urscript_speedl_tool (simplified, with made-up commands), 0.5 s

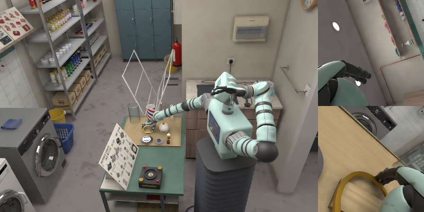R -178 1466 1741, -3 100 2, -91 -3 42, 81, tips 13 -22 97, 17 97 99, 4 97 100. L 242 628 926, -71 21 -67, 68 44 -58, 81, tips 13 10 103, 18 -89 104, 3 -90 105. Base. Camera 2340, -3 57 82, 100 6 0

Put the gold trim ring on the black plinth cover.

right: speedl(in_tool([0.007, 0.000, -0.078, 0.00, 0.01, -0.16]), a=5)
right: rq_move(0)
right: set_thumb([0.000, 0.008, 0.003])
right: set_index([0.000, -0.008, 0.003])
right: set_middle([0.000, -0.007, 0.003])
left: speedl(in_tool([0.000, 0.000, 0.000, 0.00, 0.00, 0.00]), a=5)
left: rq_move(0)
left: set_thumb([0.000, 0.000, 0.000])
left: set_index([0.000, 0.000, 0.000])
left: set_middle([0.000, 0.000, 0.000])
set_base([0.000, 0.000, 0.000])
